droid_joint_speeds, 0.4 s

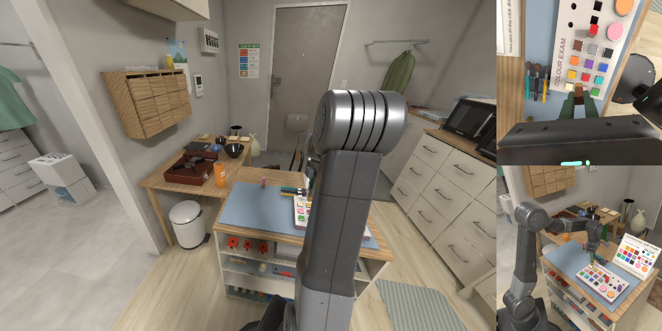R joints -26 29 81 0 71 73, 526 153 168, 0 0 -100, -73 -68 0, 17. Torso joints 335. Base. Camera -96 53 639, 69 50 -52, 58 -81 0

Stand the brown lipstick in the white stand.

[0.48, 0.07, -0.22, 0.00, 0.14, -0.11, 1.00, 0.000, 0.000, 0.000, 0.000]
